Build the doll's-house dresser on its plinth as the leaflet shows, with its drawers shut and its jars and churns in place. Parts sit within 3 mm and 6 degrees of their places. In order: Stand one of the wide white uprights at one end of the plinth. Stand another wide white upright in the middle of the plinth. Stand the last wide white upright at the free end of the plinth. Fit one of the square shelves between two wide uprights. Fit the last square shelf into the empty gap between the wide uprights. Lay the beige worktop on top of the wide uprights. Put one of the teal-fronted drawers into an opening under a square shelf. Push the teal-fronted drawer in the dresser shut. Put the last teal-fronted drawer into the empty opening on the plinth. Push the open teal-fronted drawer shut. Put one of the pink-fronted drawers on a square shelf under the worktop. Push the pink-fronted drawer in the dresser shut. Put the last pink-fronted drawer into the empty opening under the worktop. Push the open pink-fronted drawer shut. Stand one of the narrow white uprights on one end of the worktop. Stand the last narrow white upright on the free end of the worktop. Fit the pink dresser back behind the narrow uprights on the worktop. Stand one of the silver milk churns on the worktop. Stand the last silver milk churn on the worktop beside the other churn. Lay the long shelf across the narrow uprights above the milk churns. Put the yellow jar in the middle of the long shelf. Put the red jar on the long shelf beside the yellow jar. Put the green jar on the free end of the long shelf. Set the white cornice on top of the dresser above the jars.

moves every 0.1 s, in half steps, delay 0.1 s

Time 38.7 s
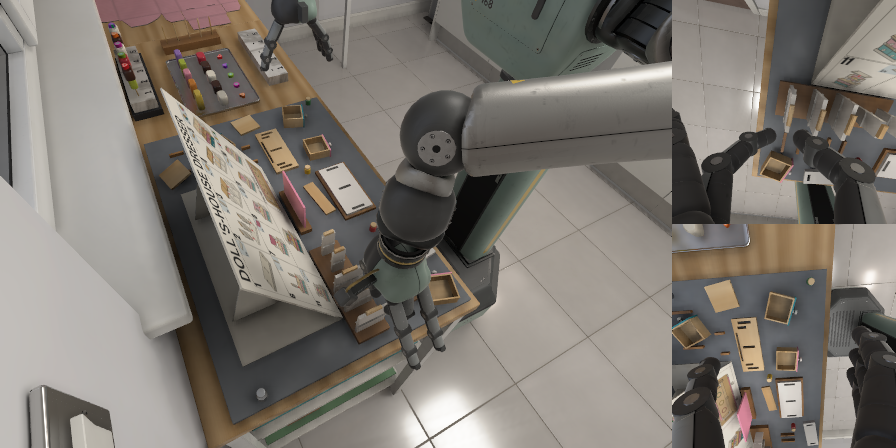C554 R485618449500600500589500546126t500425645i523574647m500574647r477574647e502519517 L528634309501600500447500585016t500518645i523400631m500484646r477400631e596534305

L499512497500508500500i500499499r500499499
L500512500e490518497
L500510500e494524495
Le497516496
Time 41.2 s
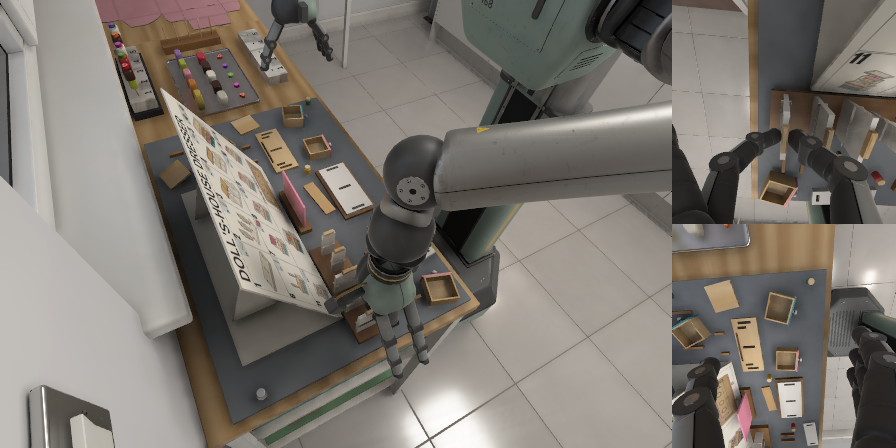C554 R485618449500600500589500546126t500425645i523574647m500574647r477574647e502519517 L526646311501600500454500589004t500512645i523398629m500490647r477397629e593543304

L502500501t500497498i500501501m500506497r500502502
Lt500493496i500505504m500512494r500506505
Lt500490495i500506505m500517492
Li500506505m500515493r500506505
Li500506505m500515493r500506505
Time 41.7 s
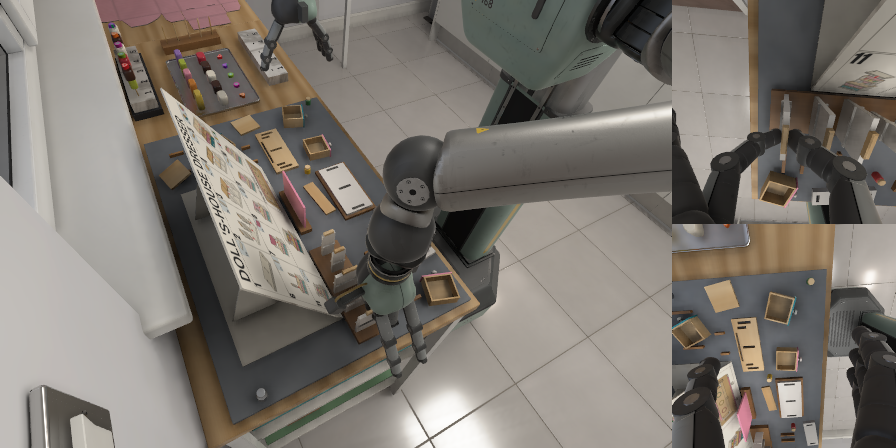C554 R485618449500600500589500546126t500425645i523574647m500574647r477574647e502519517 L526647311501600500454500589001t500511644i523401632m500492646r477401632e593543304

Li500506505r500506505
Li500507505r500507505
Li500507505
L502488501i500504503
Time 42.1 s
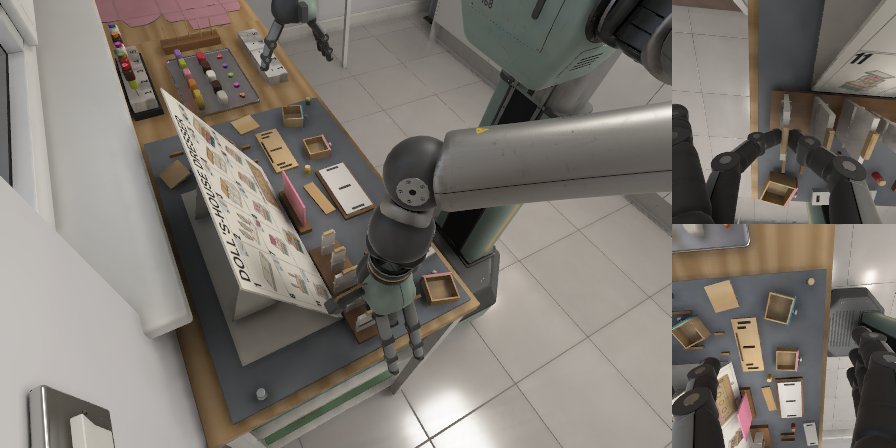C554 R485618449500600500589500546126t500425645i523574647m500574647r477574647e502519517 L526647311501600500454500589001t500511644i523407638m500492646r477407638e593543304

L502472501i500504502r500504502
L507448499i500501500r500505503
L515424496
L518412500i500503502r500505503
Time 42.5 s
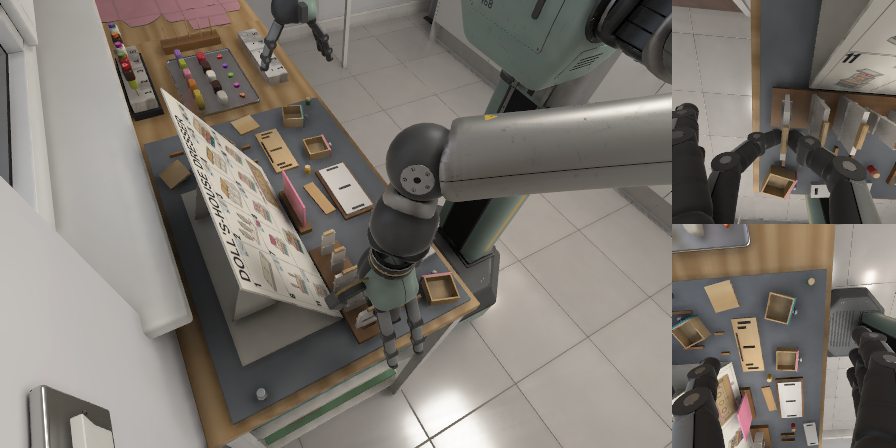C554 R485618449500600500589500546126t500425645i523574647m500574647r477574647e502519517 L526641311500600500454500589001t500511644i523414641m500492646r477413641e594540304

L515414510i500506503
L505426529
L492450556i500502501e482468518
L480472581i500503501e463472524
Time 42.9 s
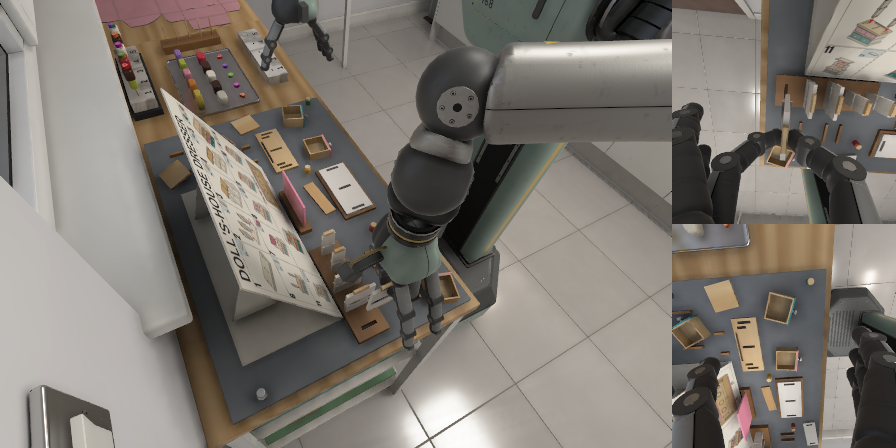C554 R485618449500600500589500546126t500425645i523574647m500574647r477574647e502519517 L529623313500600500454500589001t500511644i523418643m500492646r477417643e600532304

L474484597e452466534
L470490606e445470540
L472492607i500503501e441482538
L474496607e439492537
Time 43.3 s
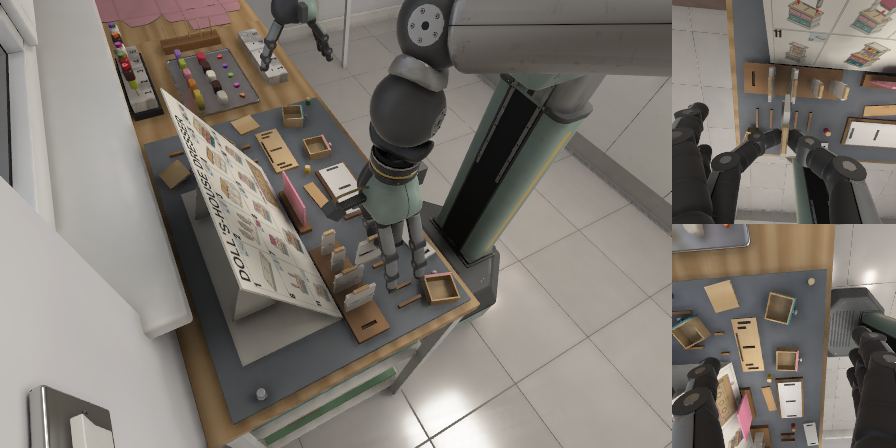C554 R485618449500600500589500546126t500425645i523574647m500574647r477574647e502519517 L523619332500600499454501589001t500511644i523421644m500492646r477418644e591525311

L474500603e440496540
L474508606
L478514603
L481520602502500501500
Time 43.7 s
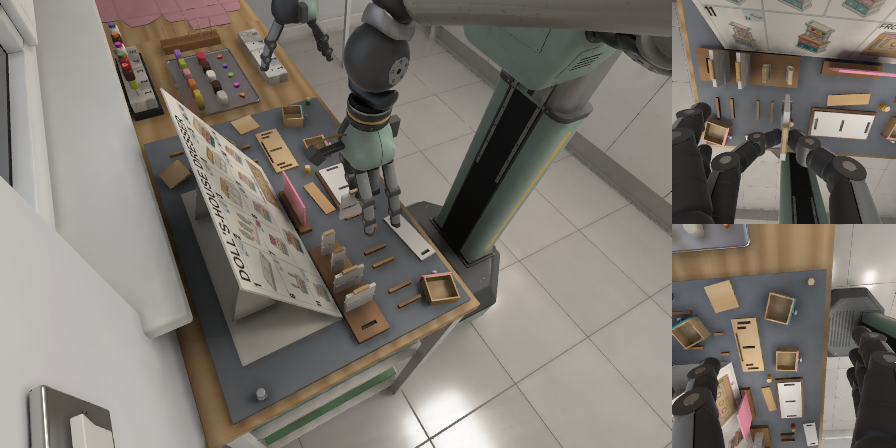C554 R485618449500600500589500546126t500425645i523574647m500574647r477574647e502519517 L517620355501600499454501589001t500511644i523423645m500492646r477418644e578524320

L486528600
L486536600
L488540597
L490540598502500501500e442524563
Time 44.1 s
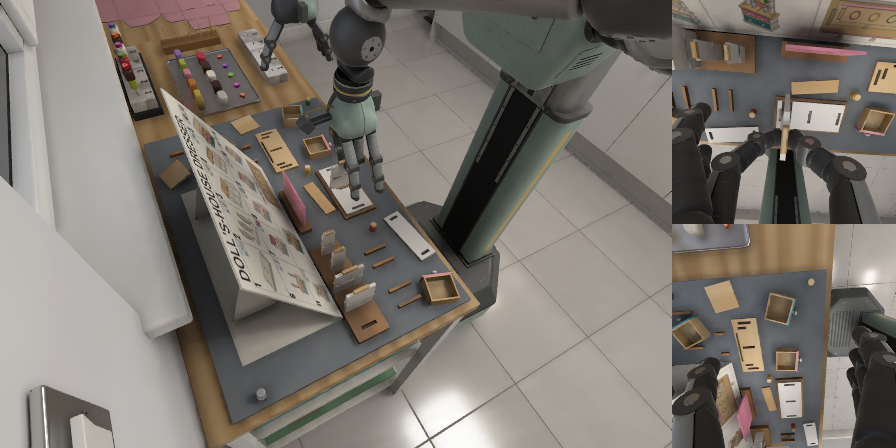C554 R485618449500600500589500546126t500425645i523574647m500574647r477574647e502519517 L513626377501600500454501589001t500511644i523423645m500492646r477418644e564528331

L490540598
L490540593
L491536581
L495534560
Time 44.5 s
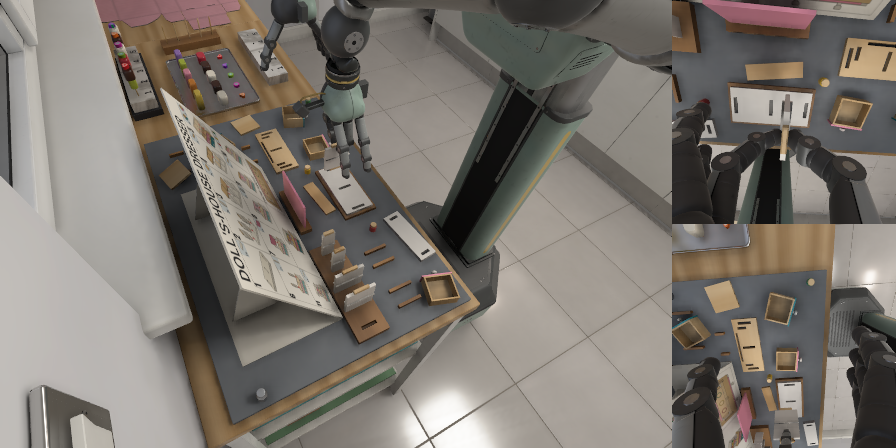C554 R485618449500600500589500546126t500425645i523574647m500574647r477574647e502519517 L510635398501600500454500589001t500511644i523423645m500492646r477418644e552534345

L498532530
L502526510
L502510501
hold
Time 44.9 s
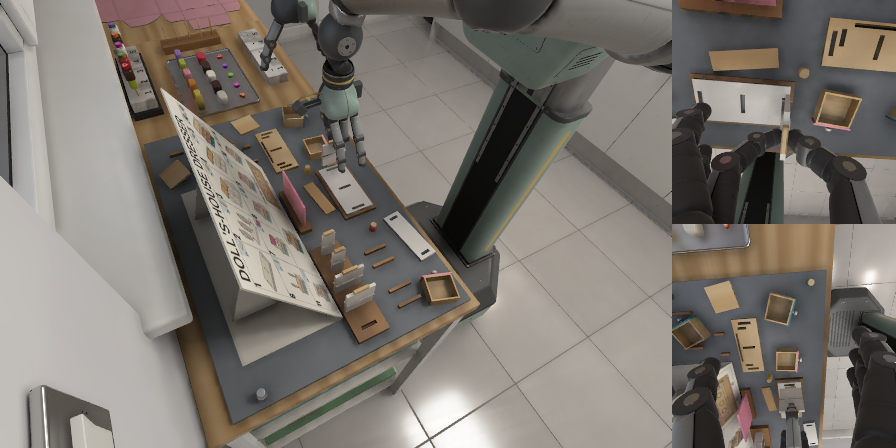C554 R485618449500600500589500546126t500425645i523574647m500574647r477574647e502519517 L509642407501600500454500589001t500511644i523423645m500492646r477418644e547539352

hold
hold
L501504498496500498500
L502510496493500496500
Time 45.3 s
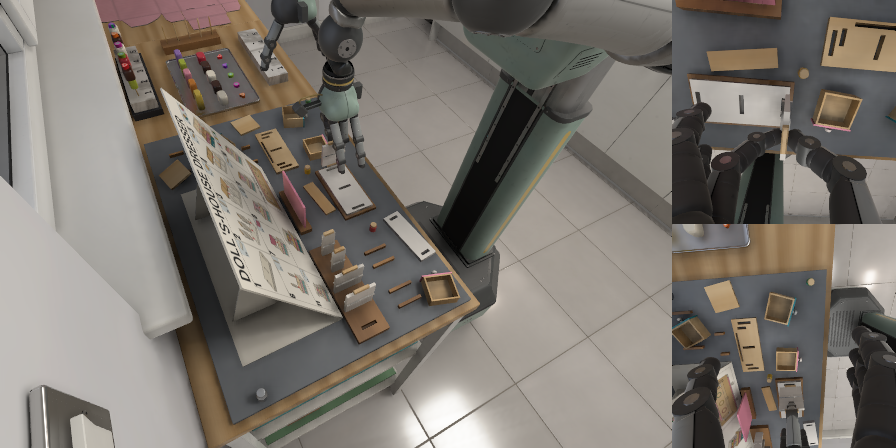C554 R485618449500600500589500546126t500425645i523574647m500574647r477574647e502519517 L509643407500600500454500589001t500511644i523423645m500492646r477418644e547539352

L504512497495500497500
L503510499
L503508499
L503508499
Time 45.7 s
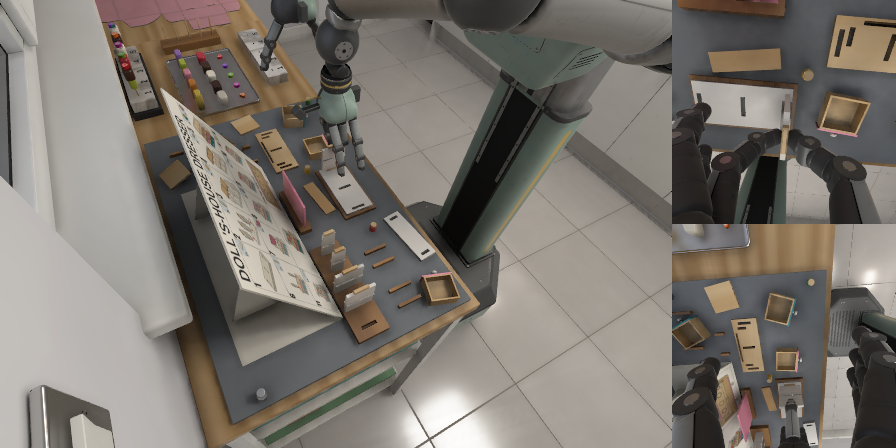C554 R485618449500600500589500546126t500425645i523574647m500574647r477574647e502519517 L508645406502600497454504589001t500511644i523423645m500492646r477418644e546540355

L503506499
hold
L503500499
hold
Lt500493497m500511495
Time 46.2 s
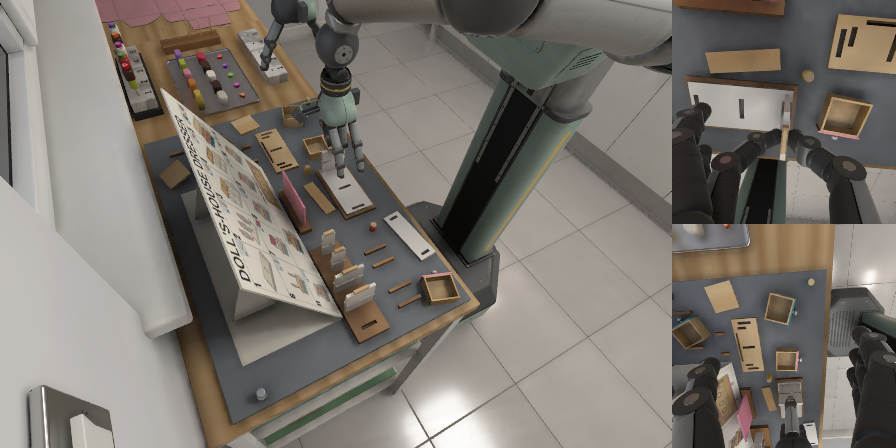C554 R485618449500600500589500546126t500425645i523574647m500574647r477574647e502519517 L508646406502600497454504589001t500511644i523423645m500492646r477418644e545541355

Lt500498499m500504498
Lt500501500m500499500
hold
Lt500501500m500499500
Lt500501500
Lt500503500m500497500
Lt500506500i500492496m500494500r500493496
Li500486492r500488493
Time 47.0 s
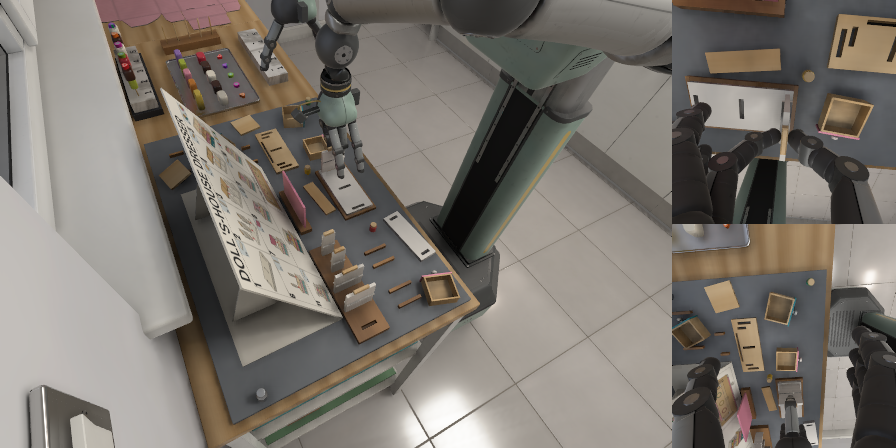C554 R485618449500600500589500546126t500425645i523574647m500574647r477574647e502519517 L508647406502600497454504589007t500513645i523423645m500489646r477418644e545541355

Lt500503500i500486492r500488492
L503496499i500487492r500490493
L503480499i500490493r500492494
L503462499i500492494r500492493
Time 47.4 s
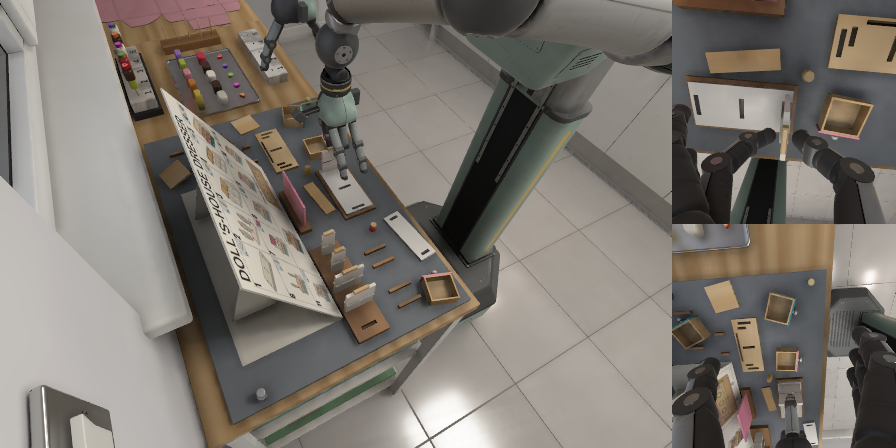C554 R485618449500600500589500546126t500425645i523574647m500574647r477574647e502519517 L508646406502600497454504589016t500517645i523407636m500484646r477405635e545541355

L504454497i500493495
L505458494498500499500r500496496
L506472474i500496497r500498498
L509488451500500500500
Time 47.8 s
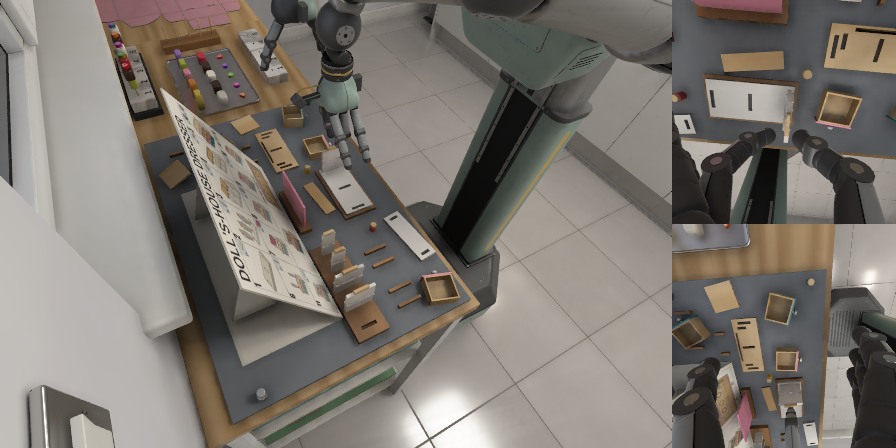C554 R485618449500600500589500546126t500425645i523574647m500574647r477574647e502519517 L509637405502600496454505588016t500517645i523398630m500484646r477402633e547536354

L514494422502500501500
L517496403r500498498
L518496393
L518496393502500501500e550490431
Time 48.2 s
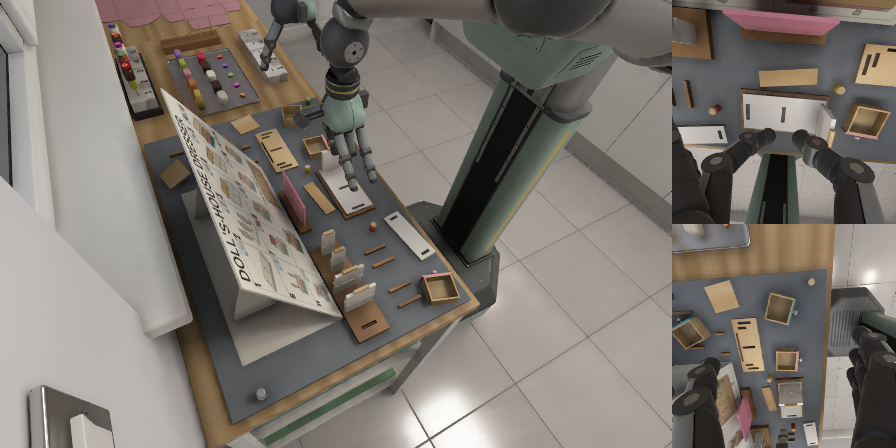C554 R485618449500600500589500546126t500425645i523574647m500574647r477574647e502519517 L511636387502600497454504589016t500517645i523397629m500484646r477403634e554534341

L518496395
L518496391
L519496393
L518496391
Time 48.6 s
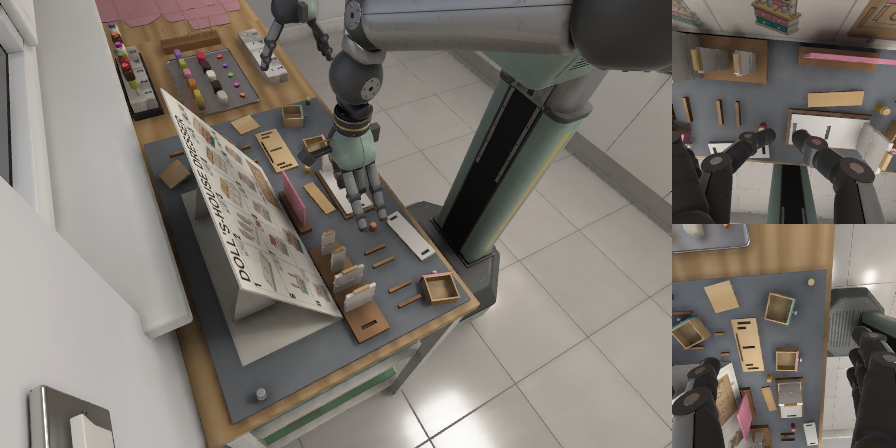C554 R485618449500600500589500546126t500425645i523574647m500574647r477574647e502519517 L515636364502600498454503589016t500517645i523397629m500484646r477404635e566532326

L517496393501500503500
L518496391
L519496393e548500466
L517494394500500500500e545496473
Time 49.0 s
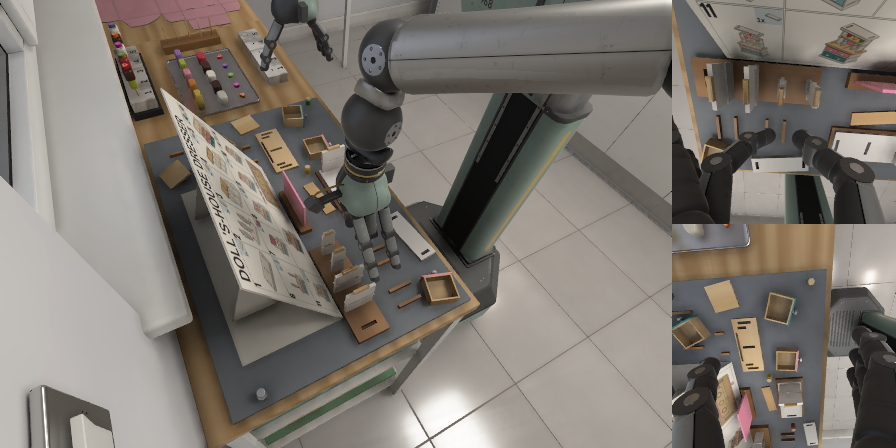C554 R485618449500600500589500546126t500425645i523574647m500574647r477574647e502519517 L519635341501600499454501589016t500517645i523397629m500484646r477404635e579533315

L516496405
L515500420
L510508449500500500500e513516487
L506516474e504530487
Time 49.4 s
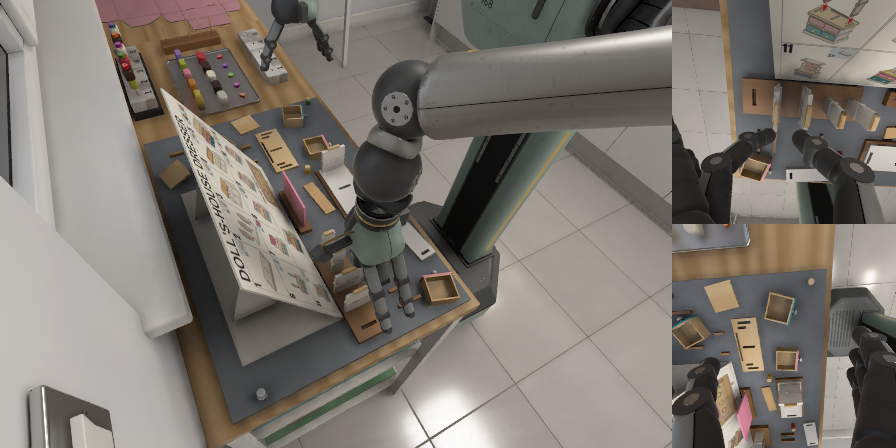C554 R485618449500600500589500546126t500425645i523574647m500574647r477574647e502519517 L521635322501600500454500589016t500517645i523397629m500484646r477404635e588533309

L502514492
hold
hold
hold
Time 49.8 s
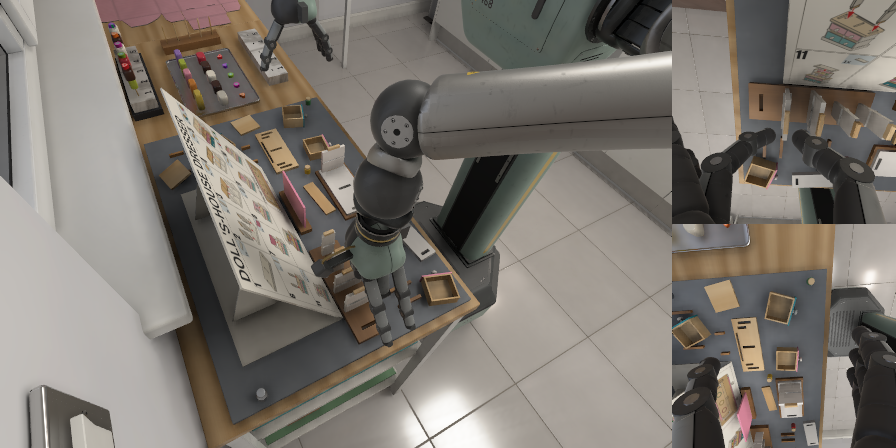C554 R485618449500600500589500546126t500425645i523574647m500574647r477574647e502519517 L522638320501600500454500589016t500517645i523397629m500484646r477404635e589537308

hold
hold
L501512503
L499524502
L499530502500498500500
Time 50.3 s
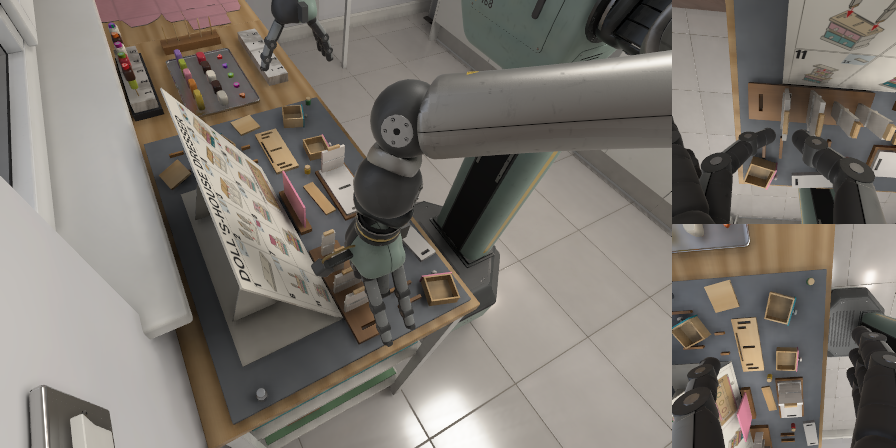C554 R485618449500600500589500546126t500425645i523574647m500574647r477574647e502519517 L521639320501600500454500589016t500517645i523397629m500484646r477404635e588537308

L501530503
L504526502
L502518501
hold
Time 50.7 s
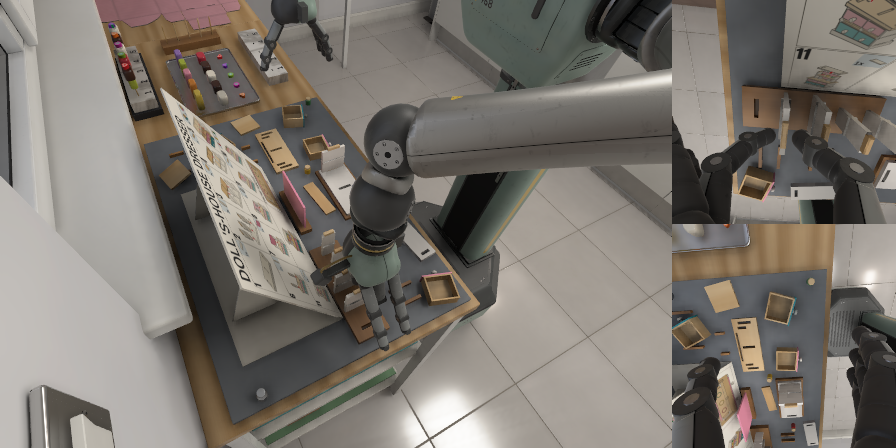C554 R485618449500600500589500546126t500425645i523574647m500574647r477574647e502519517 L521645320501600500453500588016t500517645i523397629m500484646r477404635e587541307

hold
L502498501
hold
Lt500499500m500501500r500493494
Lt500496500m500505500
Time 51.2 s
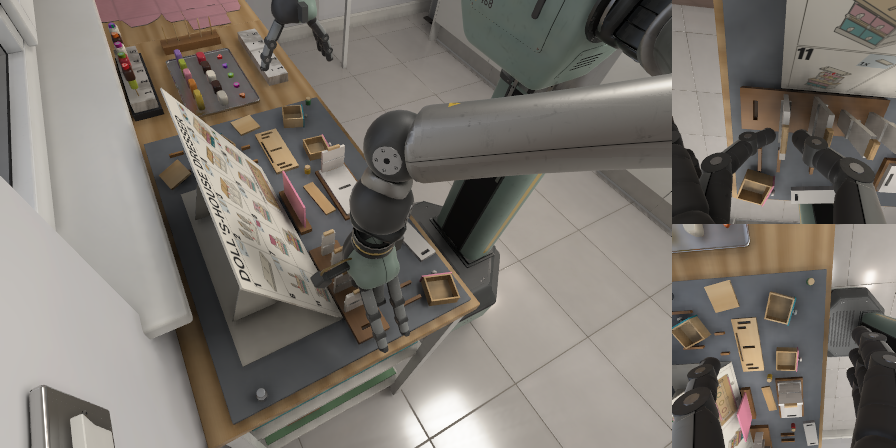C554 R485618449500600500589500546126t500425645i523574647m500574647r477574647e502519517 L521647320501600500453500588016t500517645i523397629m500484646r477404635e586541307

hold
Lt500496500m500505500
Lt500496500m500505500
Lt500496500m500505500
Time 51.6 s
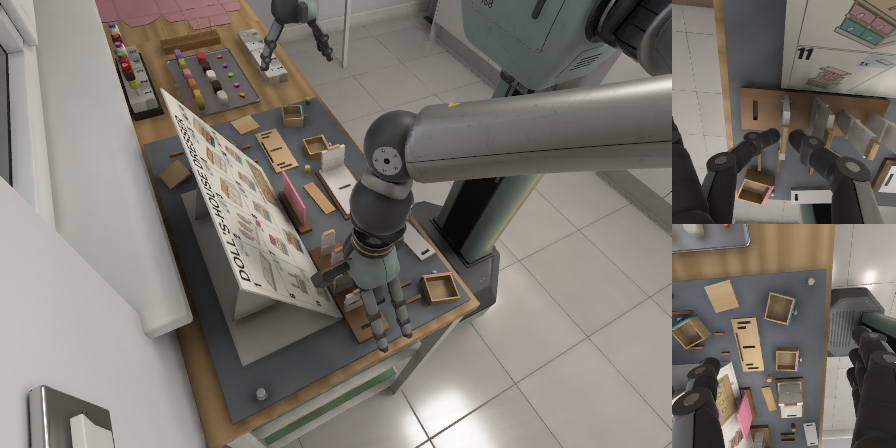C554 R485618449500600500589500546126t500425645i523574647m500574647r477574647e502519517 L521647320501600500453500588007t500514645i523397629m500489647r477399631e586541307

Lt500496500m500505500
Lt500499500m500502499
Lt500496498i500501501m500507496r500500499
Lt500492496i500504504m500513493r500503502
Lt500490495i500508507m500516492r500506505
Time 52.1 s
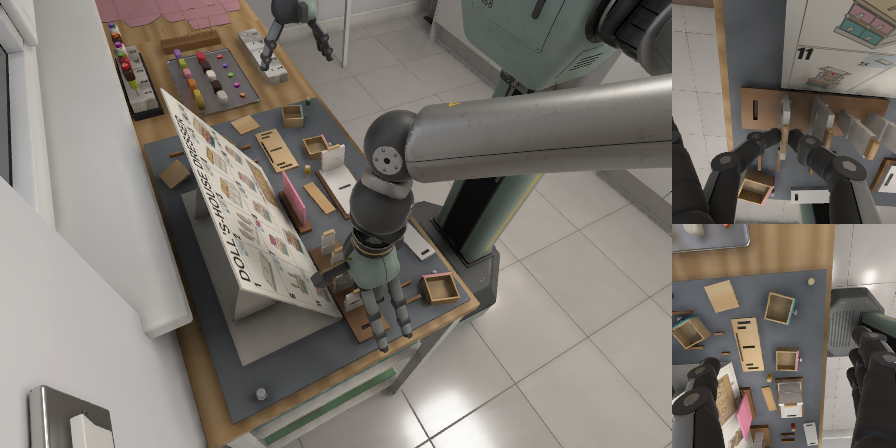C554 R485618449500600500589500546126t500425645i523574647m500574647r477574647e502519517 L521646320501600500453500588003t500512645i523397629m500491647r477399631e586541307

Lm500515493r500506505
Li500507505r500505504
Li500507505r500504503
hold
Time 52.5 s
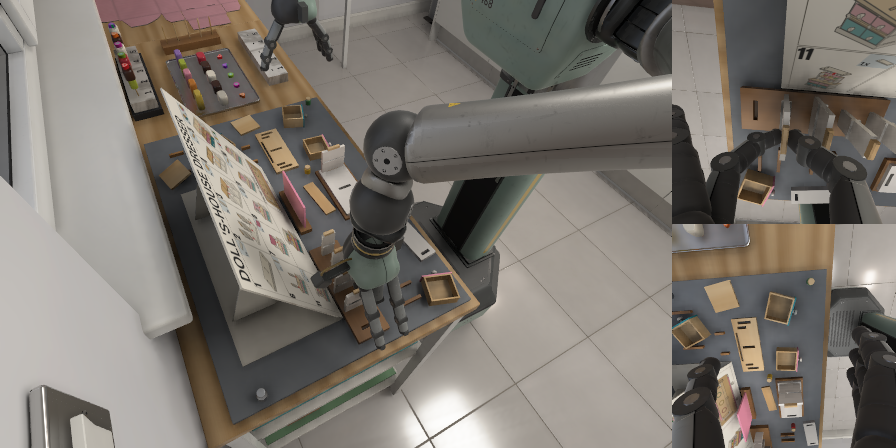C554 R485618449500600500589500546126t500425645i523574647m500574647r477574647e502519517 L521647320501600500453500588001t500511644i523405636m500492646r477407637e586541307

L502494501i500507504
L504478502
L509458504i500505503r500501501
L522434513i500506503
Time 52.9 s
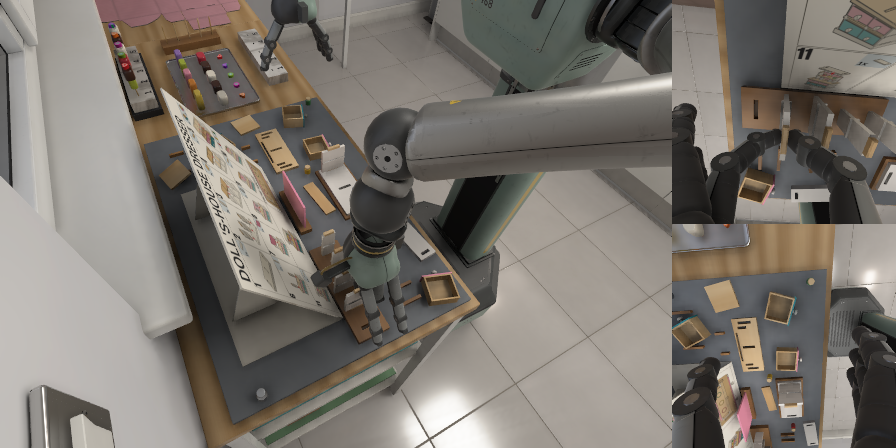C554 R485618449500600500589500546126t500425645i523574647m500574647r477574647e502519517 L521645320501600500453500588001t500511644i523413641m500492646r477410639e587540307

L535418524
L540412531
L536422536i500504502
L520448550e506470510
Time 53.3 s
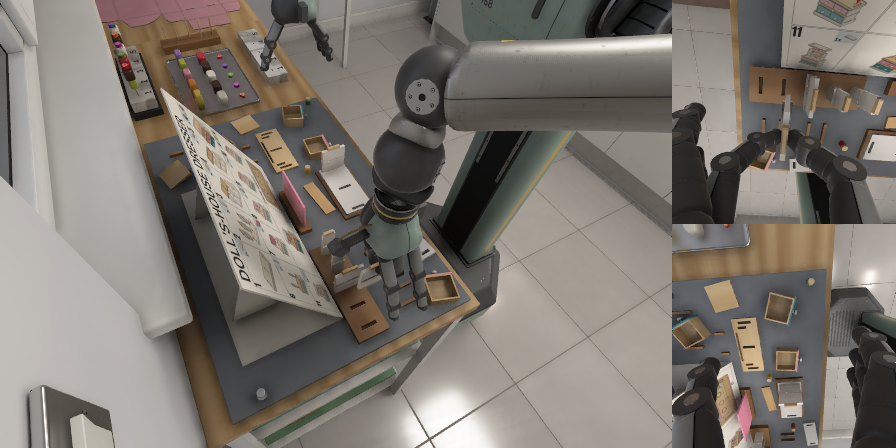C554 R485618449500600500589500546126t500425645i523574647m500574647r477574647e502519517 L527629324500600500453500588001t500511644i523419644m500492646r477411640e595533306

L507474568e483478516
L492496588e458490522
L484510604e438498530
L480520613e429500536
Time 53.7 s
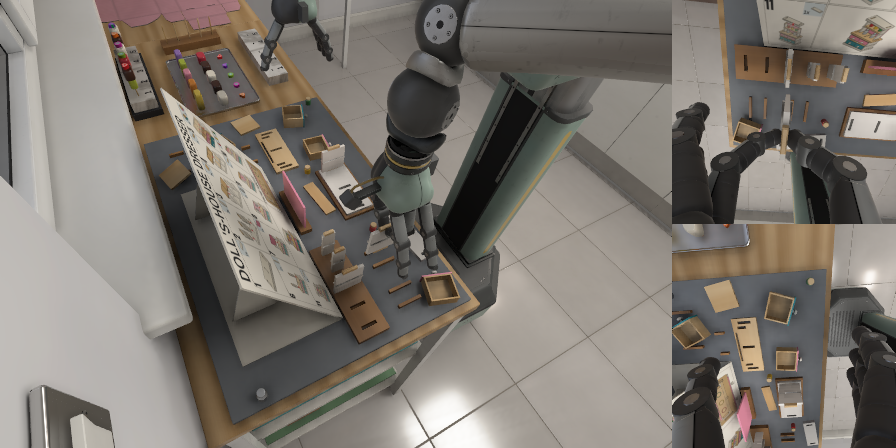C554 R485618449500600500589500546126t500425645i523574647m500574647r477574647e502519517 L529622338500600499453501588001t500511644i523421645m500492646r477411640e593528309

L479524610
L478530612
L476534607502500501500
L474538606
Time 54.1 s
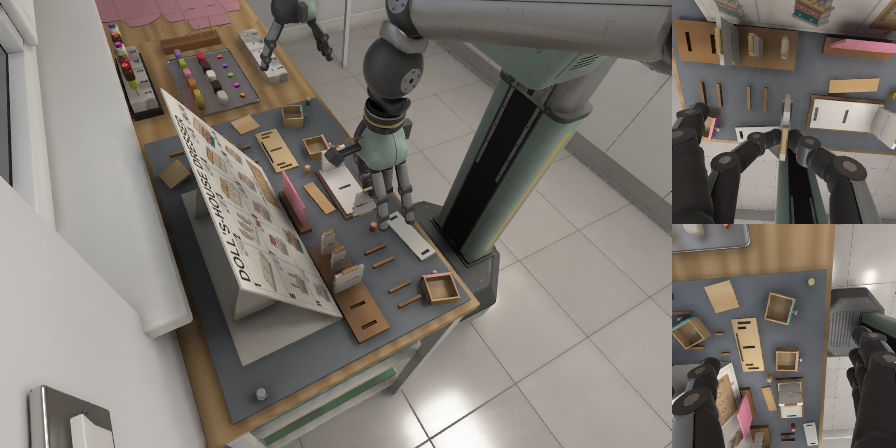C554 R485618449500600500589500546126t500425645i523574647m500574647r477574647e502519517 L524628362501600499453501588001t500511644i523421645m500492646r477411640e576529318

L475538604
L477536596
L482532582e446520560
L489532553
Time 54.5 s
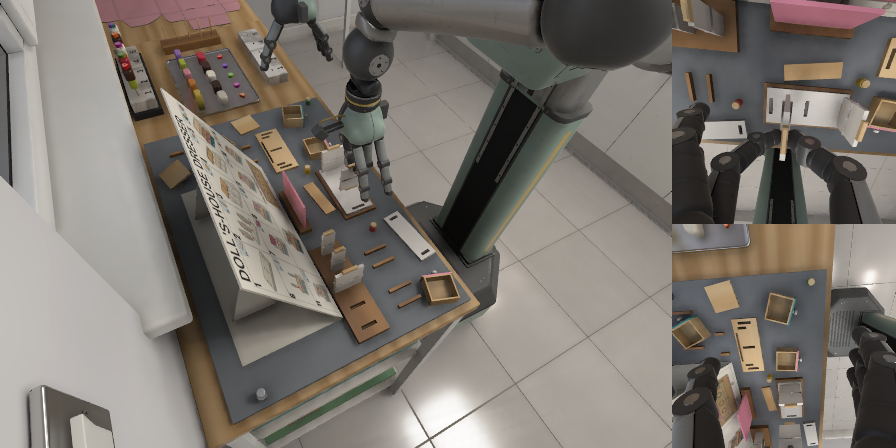C554 R485618449500600500589500546126t500425645i523574647m500574647r477574647e502519517 L518636385501600499453501588001t500511644i523421645m500492646r477411640e560535332

L496532522
L502522505
hold
L503498499
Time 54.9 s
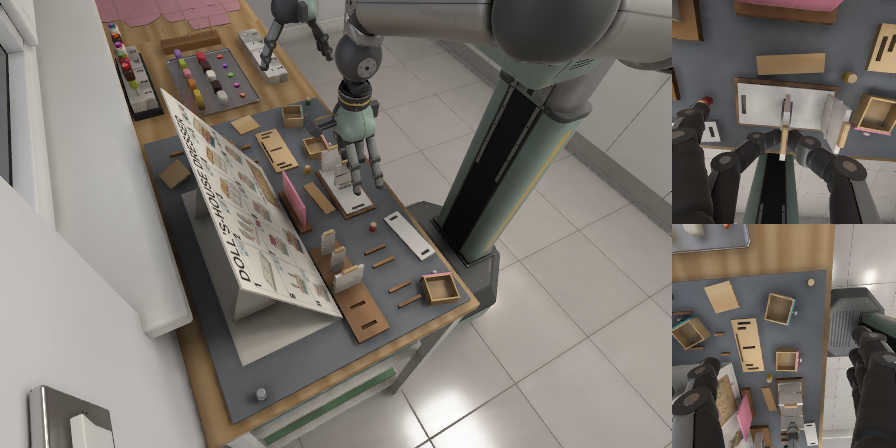C554 R485618449500600500589500546126t500425645i523574647m500574647r477574647e502519517 L516643392501600499453501588001t500511644i523421645m500492646r477411640e554539338

hold
hold
L500504500496502500500
L499510502492502498500
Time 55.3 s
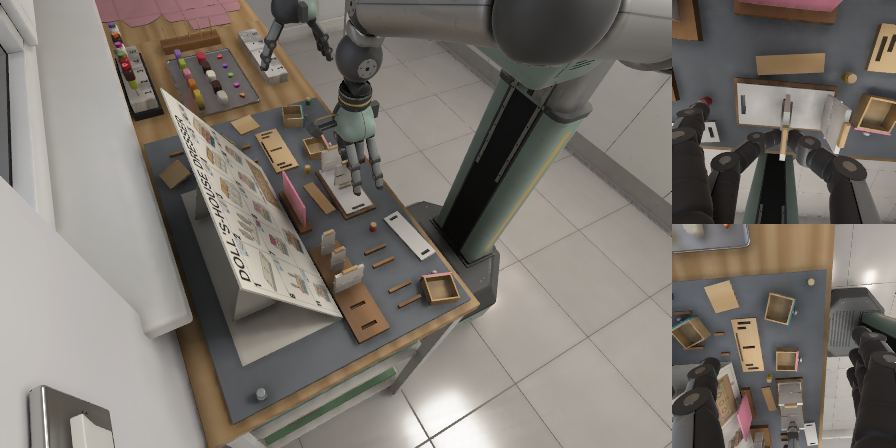C554 R485618449500600500589500546126t500425645i523574647m500574647r477574647e502519517 L516642392501600500453501588001t500511644i523421645m500492646r477411640e554539338

L501510503493500496500
L502510501496500498500
L503510499
L504510497
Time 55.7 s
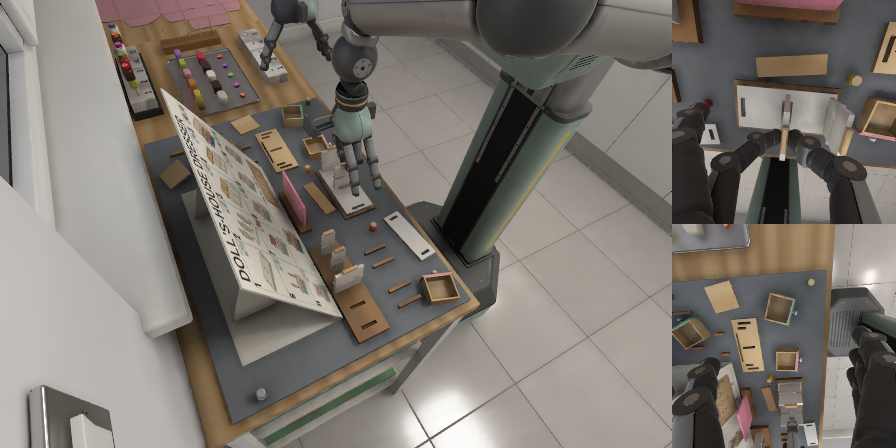C554 R485618449500600500589500546126t500425645i523574647m500574647r477574647e502519517 L515645393502600495454505589001t500510644i523421645m500492646r477411640e552539342

L504510497
hold
hold
hold
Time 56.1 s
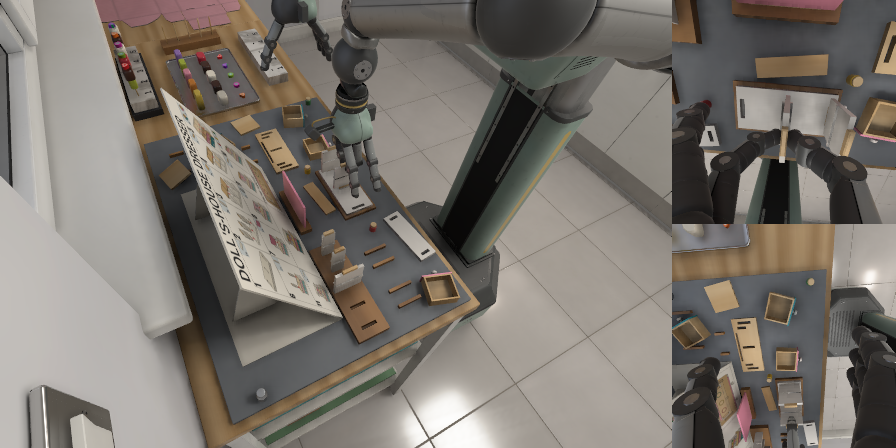C554 R485618449500600500589500546126t500425645i523574647m500574647r477574647e502519517 L515645392502600495454505589000t500510644i523421645m500492646r477411640e551540342

L505498498
L505492498
L503492499
hold
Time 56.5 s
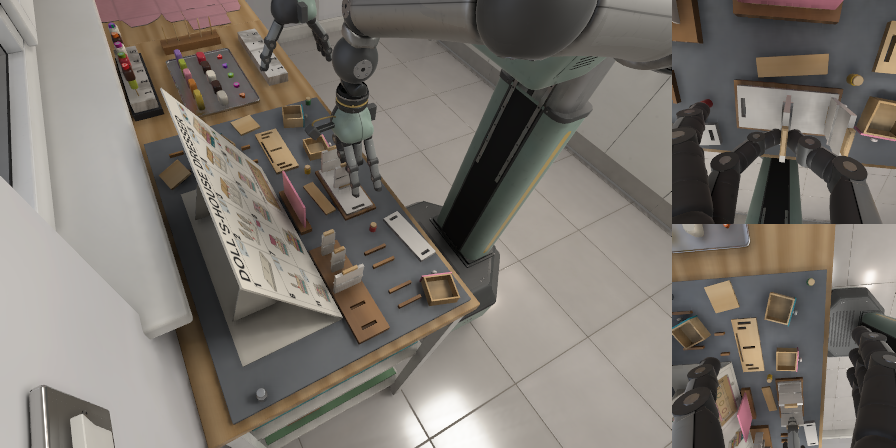C554 R485618449500600500589500546126t500425645i523574647m500574647r477574647e502519517 L516645392502600495454505589001t500510644i523421645m500492646r477411640e552539342

hold
hold
L503500499498500499500
L504502497496500498500
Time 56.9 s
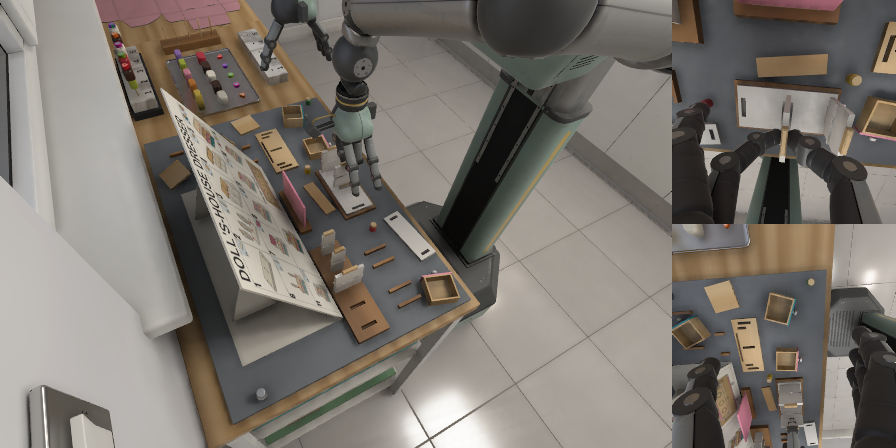C554 R485618449500600500589500546126t500425645i523574647m500574647r477574647e502519517 L516644392502600495454506589001t500510644i523421645m500492646r477411640e552539342

L504504497496500500500
L504508500
L504510500
L503510499
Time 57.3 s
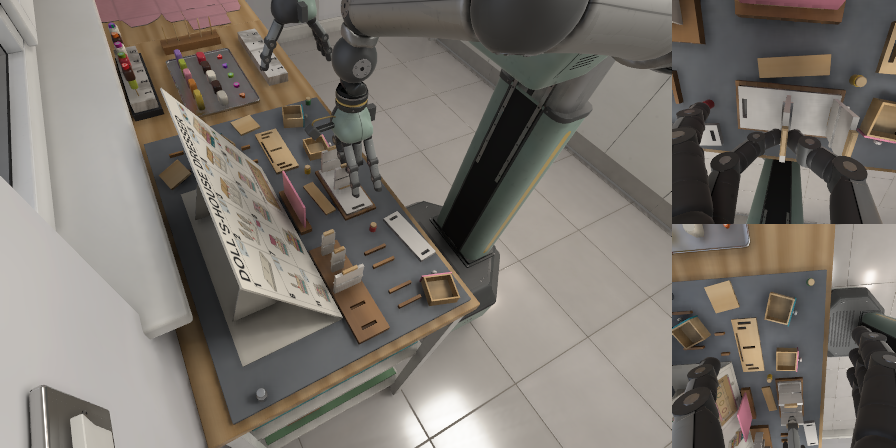C554 R485618449500600500589500546126t500425645i523574647m500574647r477574647e502519517 L516646392503600492454508588001t500510644i523421645m500492646r477411640e551540344

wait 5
Lt500496498m500508497
Lt500499500m500501500
Lt500501500m500499500
hold
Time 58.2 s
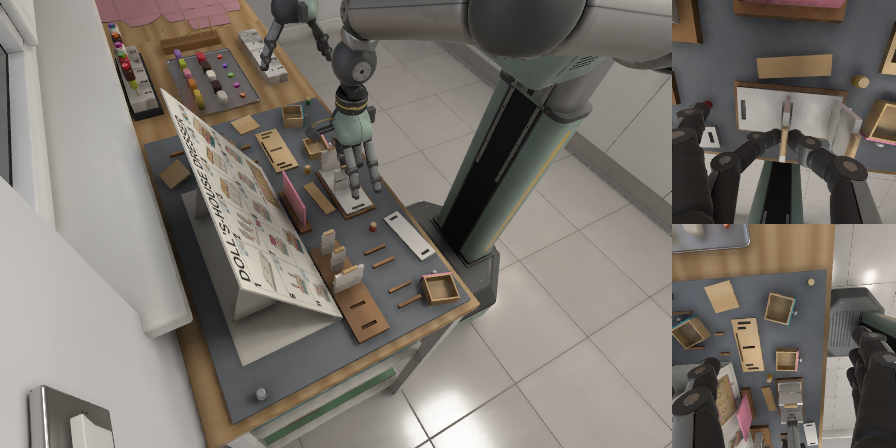C554 R485618449500600500589500546126t500425645i523574647m500574647r477574647e502519517 L516647392502600492454508588002t500511644i523421645m500492646r477411640e550540344

Lt500501500m500499500
Lt500502500
Lt500505500m500496500
Lm500496499
Li500494497m500496500r500497498
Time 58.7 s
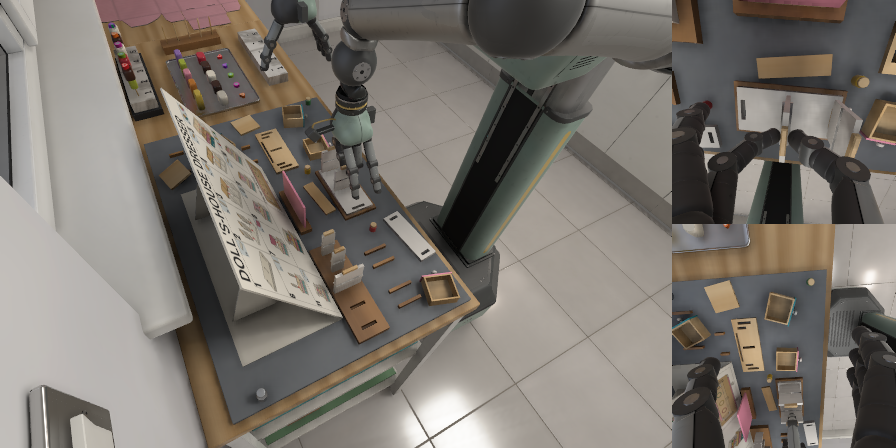C554 R485618449500600500589500546126t500425645i523574647m500574647r477574647e502519517 L516647392502600492454508588008t500514644i523421645m500488646r477411640e550540344

Li500486492m500497500r500493495
L503488499t500501501
L503470499i500487491r500495496
L503458499i500488491m500499500r500495496
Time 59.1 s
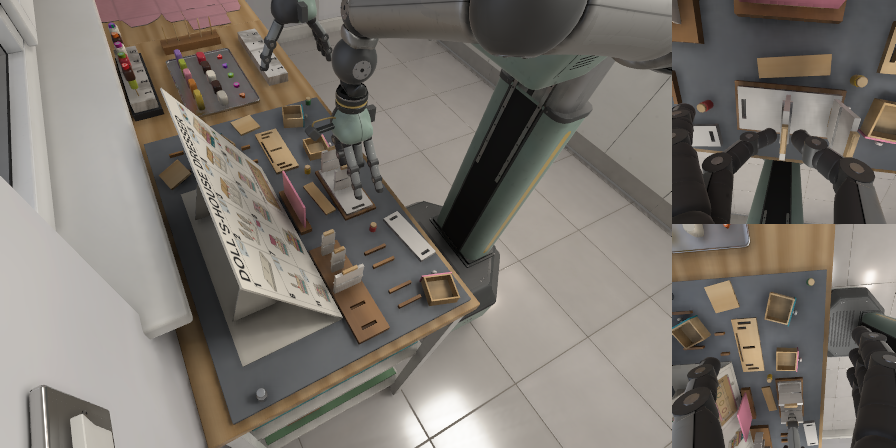C554 R485618449500600500589500546126t500425645i523574647m500574647r477574647e502519517 L516645392502600493454508588014t500517644i523410639m500485646r477405636e551540344

L504452497t500501500i500490492
R503498499 L503460486r500495496
L503478468i500496497r500496496
L502492441503500499500r500496496
